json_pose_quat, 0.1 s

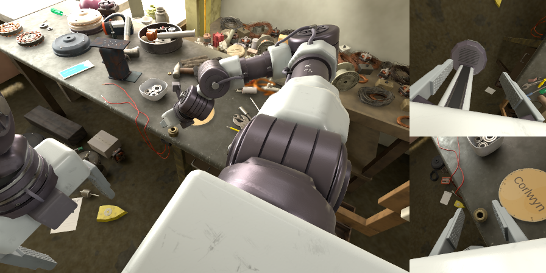R 441 -458 63, 60 -19 -78, -35 -94 -4, 59. L 303 -62 288, 0 0 -100, 0 -100 0, 104. Camera 90 -69 624, 30 -54 -79, -87 -49 0
{"right": {"position": [0.441, -0.458, 0.063], "rotation": [0.040, 0.927, -0.175, 0.328], "gripper": 0.059}, "left": {"position": [0.303, -0.062, 0.288], "rotation": [0.001, -1.000, -0.001, 0.001], "gripper": 0.104}}

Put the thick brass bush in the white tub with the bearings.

{"right": {"position": [0.444, -0.454, 0.061], "rotation": [0.053, 0.929, -0.147, 0.334]}, "left": {"rotation": [0.000, -1.000, -0.001, 0.000]}}
